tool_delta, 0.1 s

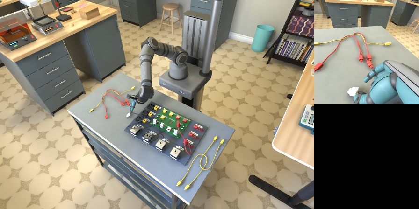R -202 850 754, -48 82 -32, -13 29 95, 20, tips 13 17 104, 13 62 105, 5 36 63. Base. Camera 1758, -4 73 68, 100 5 0

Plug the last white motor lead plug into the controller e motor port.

R499501524499501499500t500500500i500500500m500500501 B500500500
